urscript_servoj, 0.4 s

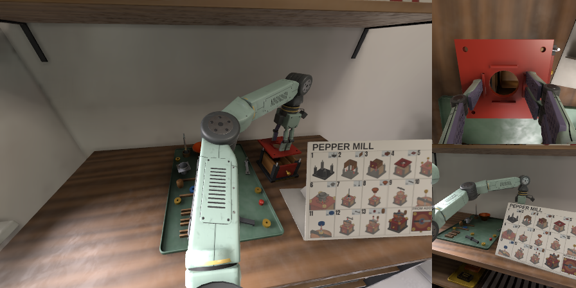R joints -9 113 91 60 70 101 20, 795 -247 137, 0 0 -100, -96 -29 0, 65. Torso joints 607. Base. Camera 244 5 494, 82 5 -57, 6 -100 0
servoj([-0.1501, 1.9684, 1.5798, 1.0529, 1.2182, 1.7605, 0.3411])
rq_move(117)
set_torso([0.607])
set_base([0.000, 0.000, 0.0000])

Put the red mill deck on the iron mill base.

servoj([-0.1641, 1.9736, 1.5713, 1.0947, 1.2095, 1.7555, 0.3121])
rq_move(137)
